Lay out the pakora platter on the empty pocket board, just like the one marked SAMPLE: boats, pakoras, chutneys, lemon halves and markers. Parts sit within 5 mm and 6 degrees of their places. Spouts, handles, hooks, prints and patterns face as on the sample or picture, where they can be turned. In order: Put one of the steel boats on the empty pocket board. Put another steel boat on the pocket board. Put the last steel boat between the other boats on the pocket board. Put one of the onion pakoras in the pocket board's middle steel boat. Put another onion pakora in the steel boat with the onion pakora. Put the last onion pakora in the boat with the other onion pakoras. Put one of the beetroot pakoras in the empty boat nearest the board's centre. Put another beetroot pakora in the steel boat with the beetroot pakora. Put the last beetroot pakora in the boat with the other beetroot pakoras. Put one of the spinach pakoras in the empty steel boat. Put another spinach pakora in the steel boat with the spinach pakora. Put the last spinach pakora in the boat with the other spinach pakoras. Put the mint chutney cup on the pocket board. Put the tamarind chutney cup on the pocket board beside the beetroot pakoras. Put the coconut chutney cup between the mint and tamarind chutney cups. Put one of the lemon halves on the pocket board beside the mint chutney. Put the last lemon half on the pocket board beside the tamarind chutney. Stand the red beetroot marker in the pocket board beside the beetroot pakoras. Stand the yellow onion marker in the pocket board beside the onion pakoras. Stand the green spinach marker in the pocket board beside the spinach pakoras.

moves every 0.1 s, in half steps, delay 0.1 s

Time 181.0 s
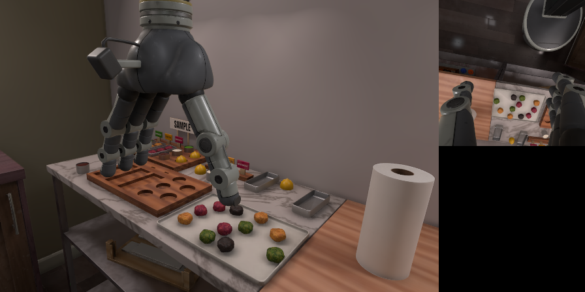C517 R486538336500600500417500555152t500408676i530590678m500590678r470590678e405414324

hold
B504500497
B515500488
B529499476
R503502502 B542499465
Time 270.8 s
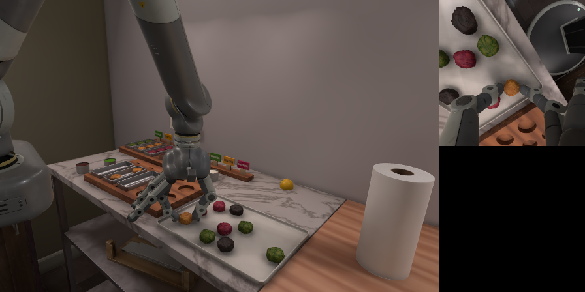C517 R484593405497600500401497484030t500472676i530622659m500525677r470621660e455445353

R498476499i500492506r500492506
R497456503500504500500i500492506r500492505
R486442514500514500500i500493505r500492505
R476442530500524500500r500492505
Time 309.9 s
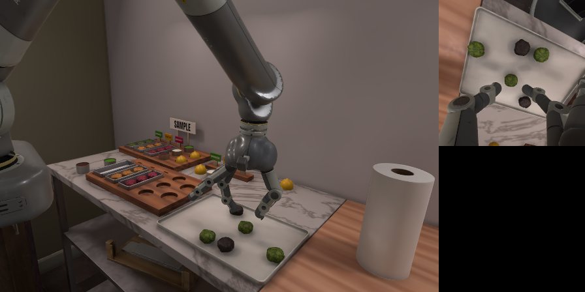C517 R521583396498600501407498536042t500466676i530625656m500531678r470625657e461451350

R501538503500502500500
R502544501
R500538500
R498522499
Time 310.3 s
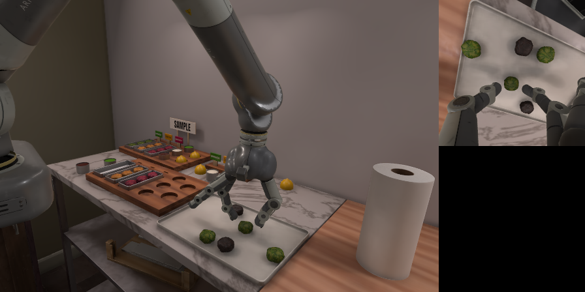C517 R521590397497600501407497537042t500466676i530625656m500531678r470625657e465454351

R499508502t500505500m500496500
Rt500513500m500488500
R500502500m500488500
Rt500503499i500499501m500496499r500499501
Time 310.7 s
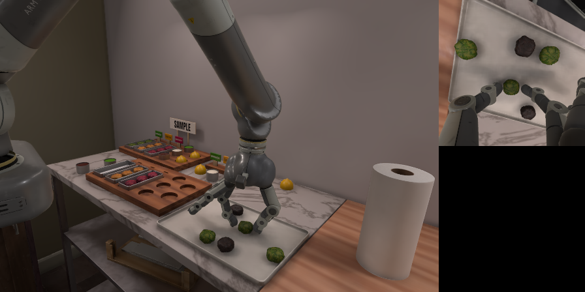C517 R521593397498600501407498537031t500472677i530625656m500526679r470625657e466455351

Rt500503498i500494505m500493497r500495504
Rt500506497i500493506m500488495r500493506
Rt500507497i500493506m500489496r500492506
R500496500t500509497i500492506m500488496r500492506
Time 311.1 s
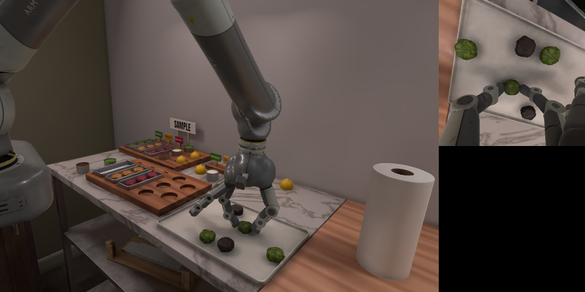C517 R521593396498600501407498537029t500473676i530621660m500525678r470621660e466455351

R500474500i500492506r500492506
R494452504500498500500i500492506r500492505
R471440521500492500500i500492505r500492505
R445444539500484500500i500492505r500492505
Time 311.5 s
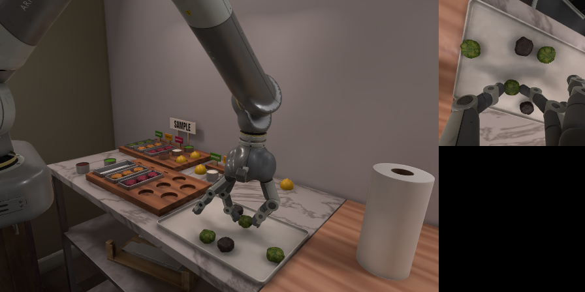C517 R520588397498600501407498536028t500474676i530612667m500525678r470611667e463452351

R425464553500478500500i500492505r500492505
R415484562500476500500i500492504r500492505e470474517
R413496566499474502500r500492504e480482520
R414500564501474503500
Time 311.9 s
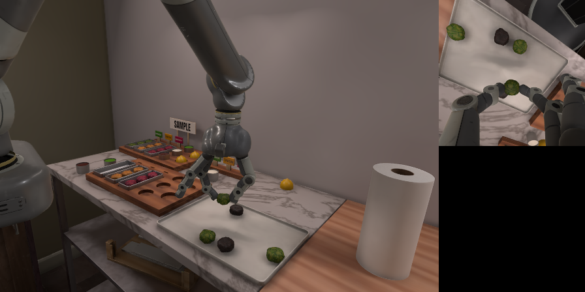C517 R505579408498600500402498522028t500474676i530602673m500525678r470601673e454444355

R412500563502474501500i500496502
R410500563500474500500i500496502r500498501
R410500564500474500500
R412500565499474502500
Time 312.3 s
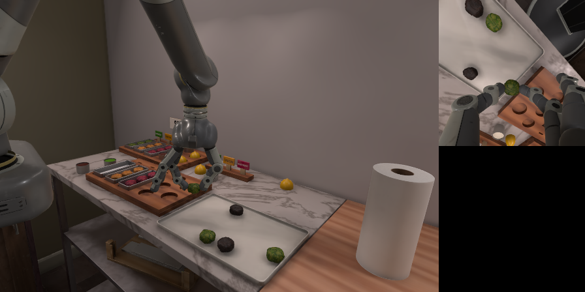C517 R483579424498600500400498499028t500474676i530596676m500525678r470596676e449440364

R412500563501474503500
R412500563502474501500
R412500563500476500500
R412500563499476502500
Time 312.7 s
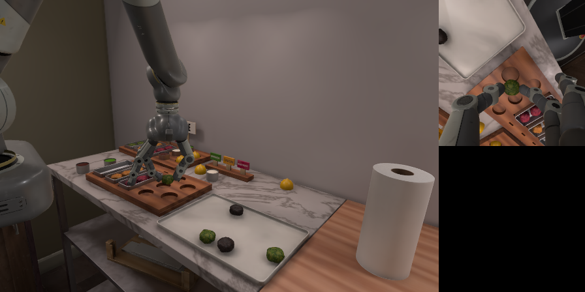C517 R466579436499600500402498482028t500474676i530595676m500525678r470595676e447439370

R412500563501474503500
R412500563502474501500
R412500565502474501500
R412500565499474502500
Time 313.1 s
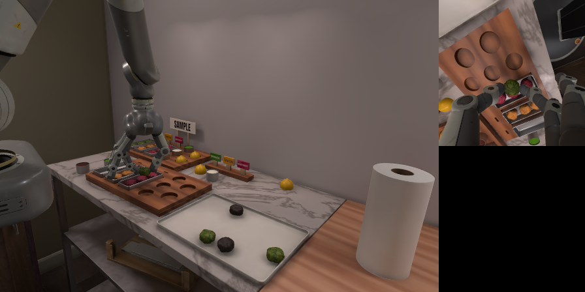C517 R446579450499600499407498463028t500474676i530595676m500525678r470595676e446440381

R412498563499474502500
R412500563501474503500
R415504562502474501500
R420508560502476501500
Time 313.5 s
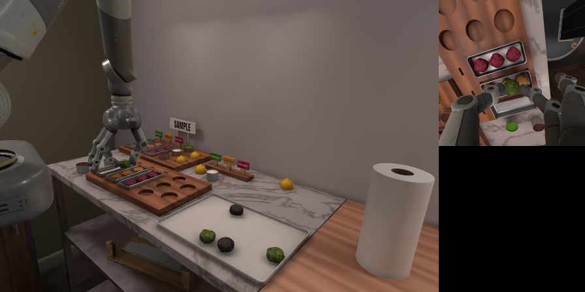C517 R427579464498600498416497445028t500474676i530595676m500525678r470595676e445444394

R439514543500484500500
R462518526500490500500
R485512511502494501500
hold
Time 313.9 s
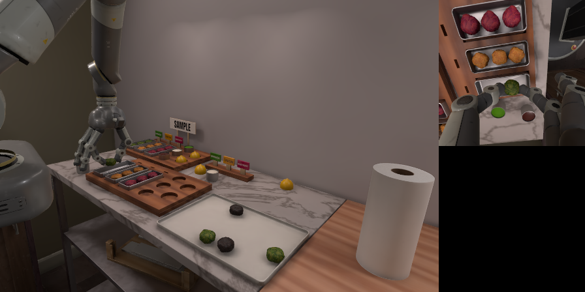C517 R413582474499600498425498434028t500474676i530595676m500525678r470595676e443449406

hold
hold
hold
R500514500
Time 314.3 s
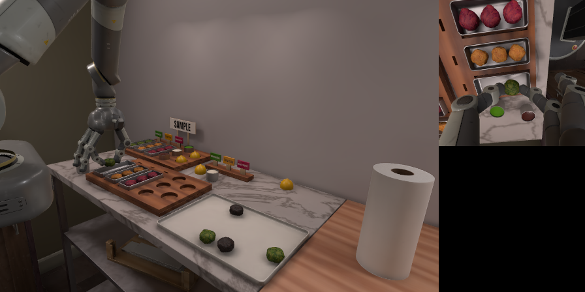C517 R413583475498600498425498434028t500474676i530595676m500525678r470595676e443449407

R500530500
R500534500
R501530498
R501518498e512514509
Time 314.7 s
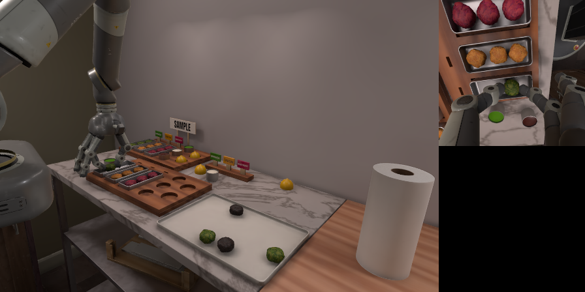C517 R413588475498600498425498434028t500474676i530595676m500525678r470595676e444451410

Rt500506499m500491498e508506501
Rt500502499m500497499
R500498500t500499500m500501500
R500498500t500498500m500502500
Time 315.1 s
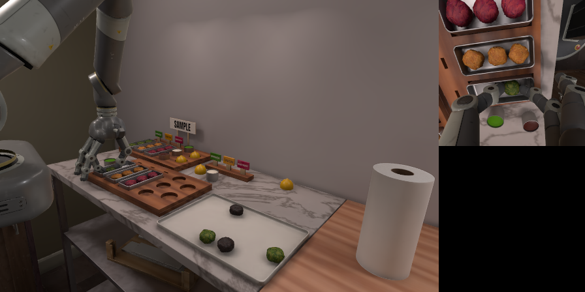C517 R413590474498600499425498434029t500473676i530595676m500525678r470595676e446453411

R500498500499500502500t500497500m500503500
R500498500495500507500
R502498501489500513500
R503496503482500519500t500498500i500515492r500514492
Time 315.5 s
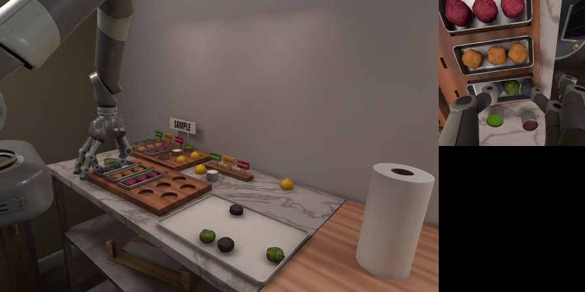C517 R413590474496600497425495434034t500471676i530595676m500528678r470595676e447454411

R501496503481500523500i500519489r500519489
R500496500485500518500i500519489r500520488
R497496497489500513500i500516489r500517488
R490498492i500511491r500511491
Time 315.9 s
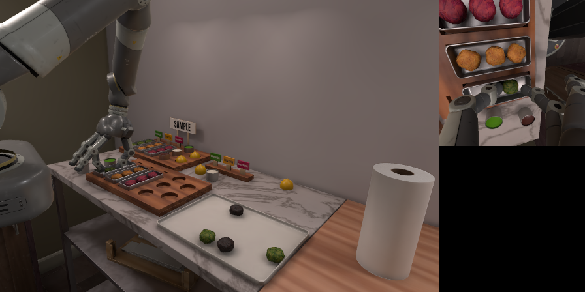C517 R413589474481597484428475436037t500469676i530615665m500529678r470615665e456463412

R487500489r500507494
R484500485i500505496r500504497
R486500486i500503497
R491500490
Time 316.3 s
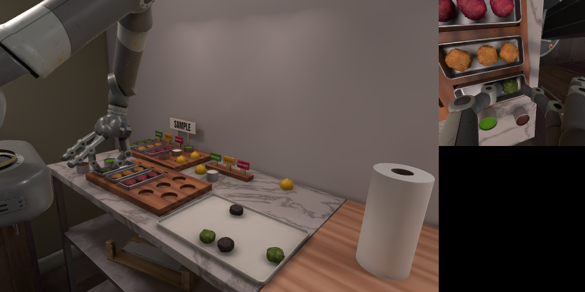C517 R410589472480596482428473436035t500469676i530620662m500527677r470624658e456462412

Ri500505496m500504501
Ri500503497m500505502
R500502500m500506502
Ri500505496m500506502
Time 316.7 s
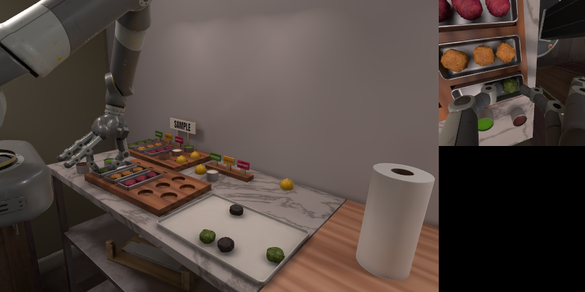C517 R409588471480596482428473436034t500469676i530620661m500526677r470625657e455462412

Ri500503497m500506502
Ri500506495m500506502
Rm500506501
Rm500506501
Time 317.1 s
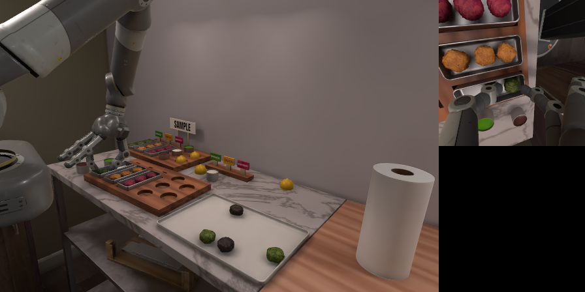C517 R409588471479596482428473436036t500469676i530619662m500528678r470624657e455462412

hold
R500498500m500505501
R502490501
R502468501
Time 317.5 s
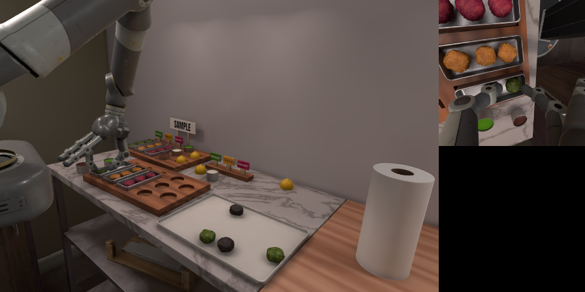C517 R409588471479596482428473436040t500469676i530624657m500532679r470624657e455461411

R505448498500504500500t500498500m500500499
R520442480497514497500m500498499
R538450461496524492500t500498500
R551470451497532490500
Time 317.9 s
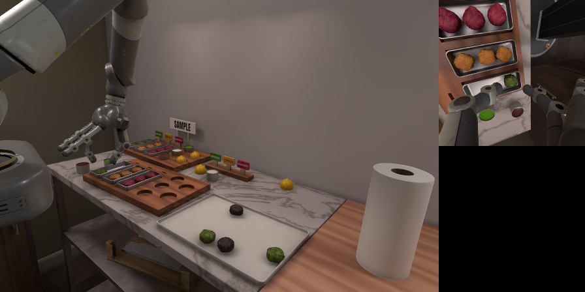C517 R412578468480596483423474442042t500468676i530624657m500532678r470624657e452452402

R556490446497536490500
R559498445496536492500
R557500444496536492500
R557500444497538490500
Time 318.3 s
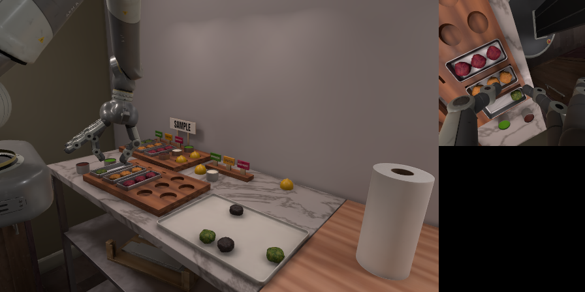C517 R423575458482597486410478462042t500467676i530624657m500532678r470624657e450446392

R557500444497538490500
R557500444496536492500
R557500444496536492500
R556500446497536490500
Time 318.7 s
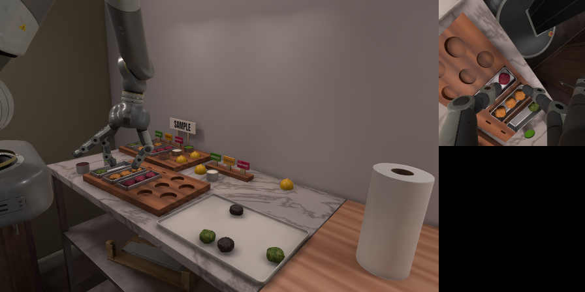C517 R436575446485598489402484490042t500467676i530624657m500532678r470624657e445440381

R556500446499536491500
R557498444498536493500
R558498443498536493500
R556500446498538493500
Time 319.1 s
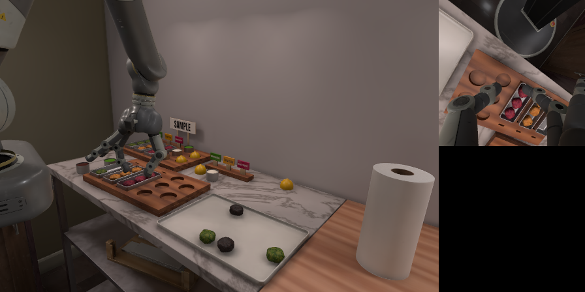C517 R449575434488599492402489518042t500467676i530624657m500532678r470624657e439435373

R556500446498538493500
R557500444500536494500
R558500443500536494500
R557500444500538494500
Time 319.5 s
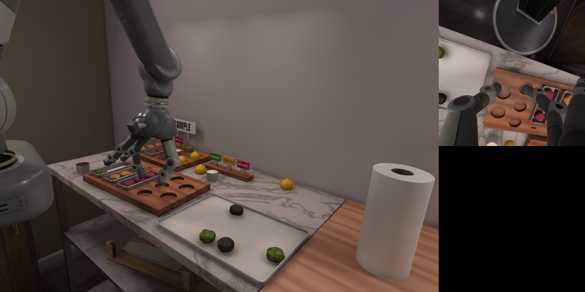C517 R461575422490599495411494545042t500467676i530624657m500532678r470624657e435433368

R556500446500538494500
R556500446500538494500
R557500444500536494500
R557500444500536494500
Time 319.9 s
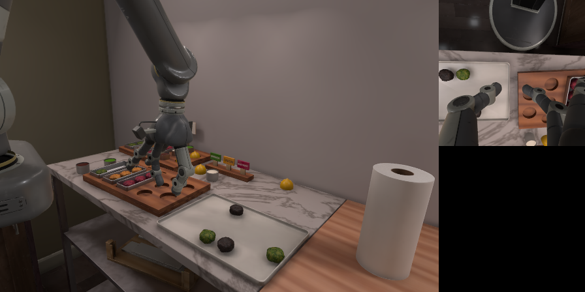C517 R474575410493600498428497569042t500467676i530624657m500532678r470624657e433432364

R556498446502538494500e507504477
R556500446501538496500
R557504444501536496500
R556512446501536496500
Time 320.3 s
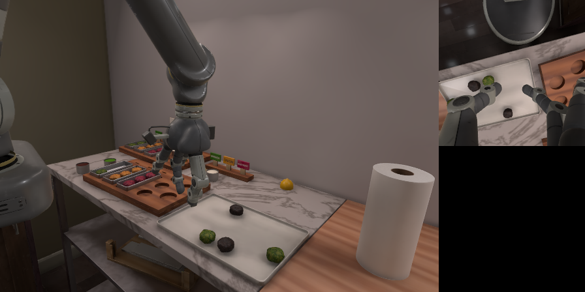C517 R488575396497600501454498589042t500467676i530624657m500532678r470624657e435433358

R549524450501534496500
R534534466501522496500
R517538483501512498500
R506522496
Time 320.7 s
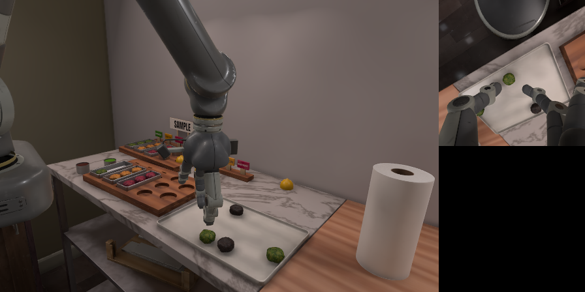C517 R497580387499600503473497596042t500467676i530624657m500532678r470624657e441436355

R502506501
hold
hold
hold
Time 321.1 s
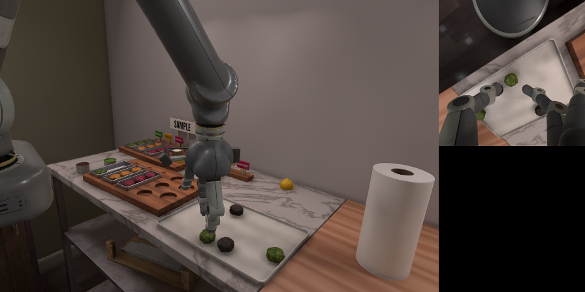C517 R498583387499600503475497597042t500467676i530624657m500532678r470624657e443437355

R500520500
R500540500
R500544500
R500536500
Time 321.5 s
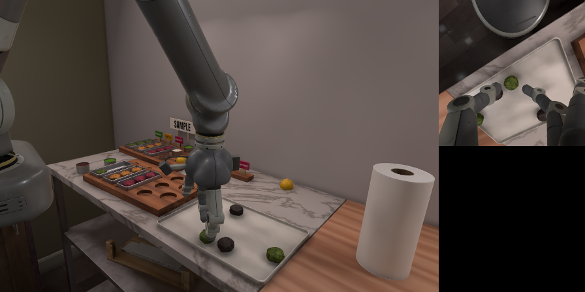C517 R498589387499600503475497597042t500467676i530624657m500532678r470624657e447439355

R498522499
R500508500t500505500m500496500
R500502500t500512500m500488500
Rt500512500m500488500
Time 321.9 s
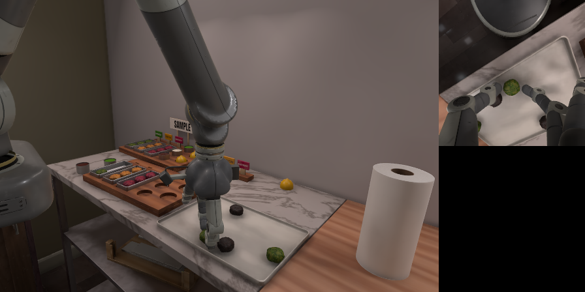C517 R498593386499600503475497597034t500471676i530624657m500528678r470624657e451442355

Rt500501499m500498499
Rt500502498i500498501m500494497r500498501
R500502500t500505497i500494505m500490496r500494505
Rt500507497i500493506m500489496r500493506
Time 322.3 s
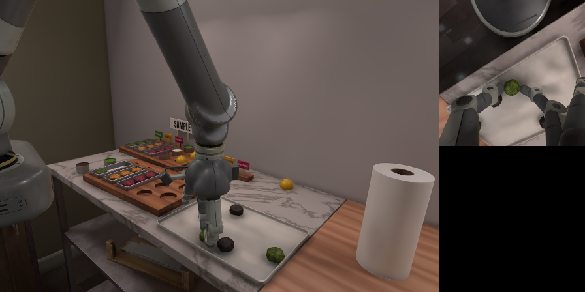C517 R498593386499600503475497597031t500472676i530622659m500526678r470623659e451442355

R500496500t500508498i500492506m500489497r500492506
R499474502i500492506r500492506
R495450507i500492506r500492506
R475440527500506500500i500492505r500492505
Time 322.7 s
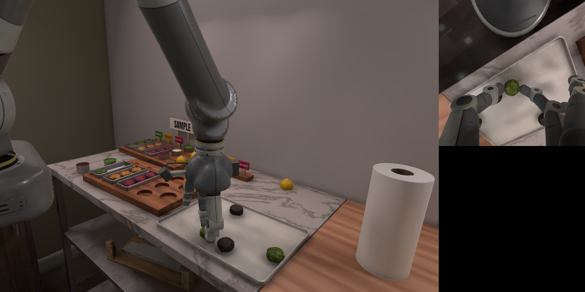C517 R498589387499600503475497597030t500473675i530613666m500526678r470613666e449441355

R454446555500514500500i500492505m500489497r500492505
R440466576500518500500i500493504r500492505
R432486584500518500500i500493504r500492504
R431496587499520502500
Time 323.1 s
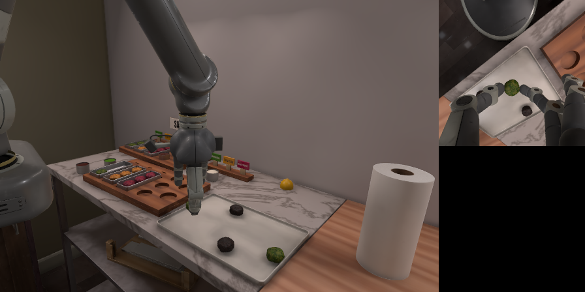C517 R486579402501600503487498599029t500473676i530603672m500526678r470603673e435433363

R429500587501520503500i500495503r500496502
R429500587502520501500i500496502r500495502
R429500587502520501500
R429500587500520500500
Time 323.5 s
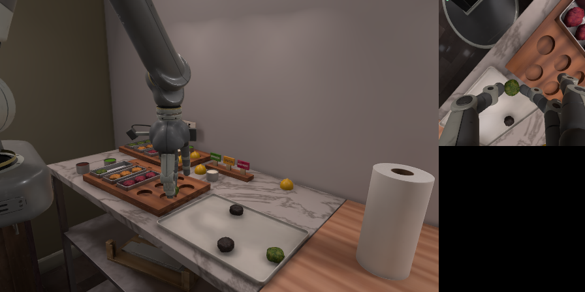C517 R470579421501600502502498600029t500473676i530598675m500526678r470596676e431432373

R429500587500520500500
R429500587502520501500
R432500585501520503500i500499500
R432500585501520503500
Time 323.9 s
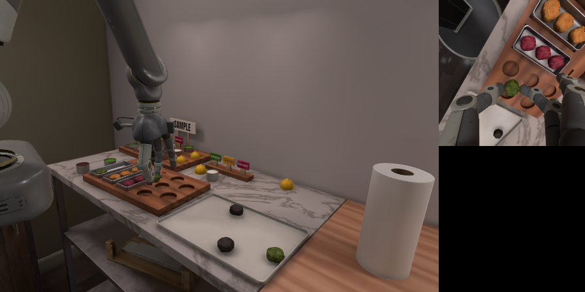C517 R456579438501600502516498599029t500473676i530597676m500526678r470595676e429432380

R429500587502520501500e500512545
R429500587502520501500i500498500
R431500587502520501500
R431500587502520501500
